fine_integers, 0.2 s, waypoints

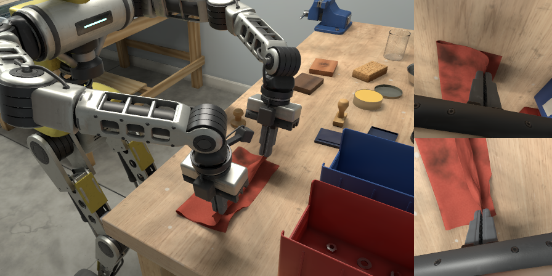R 585 -180 50, -1 18 -98, 100 1 -1, 2. L 585 24 51, 0 -24 -97, 100 -1 0, 2. Camera 850 -600 569, -46 67 -58, 84 55 -3
58459,-17987,5015,-21140,-21281,-1804,234,58535,2450,5119,21057,20855,-2562,240

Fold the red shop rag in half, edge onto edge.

59223,-18101,2712,-21210,-21307,-1831,407,59268,2414,2940,20926,20890,-2540,415
